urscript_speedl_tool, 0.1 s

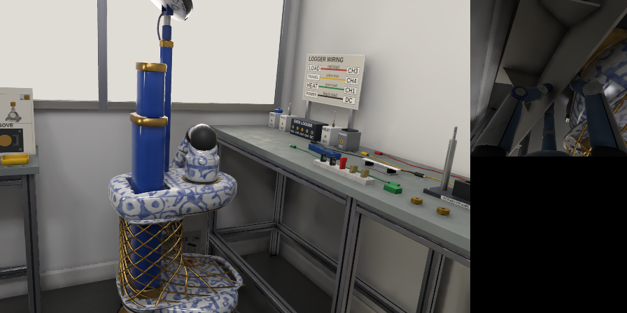R -318 890 1823, 0 100 -1, 44 -1 -90, 17, tips 0 0 143, 21 14 147, -21 14 147. Base. Camera 1190, 2 23 97, 100 -7 0

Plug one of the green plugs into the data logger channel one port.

speedl(in_tool([0.000, -0.030, 0.054, 0.00, 0.00, 0.00]), a=5)
rq_move(222)
set_thumb([0.000, 0.000, 0.000])
set_index([0.000, 0.000, 0.000])
set_middle([0.000, 0.000, 0.000])
set_base([0.000, 0.000, 0.00])
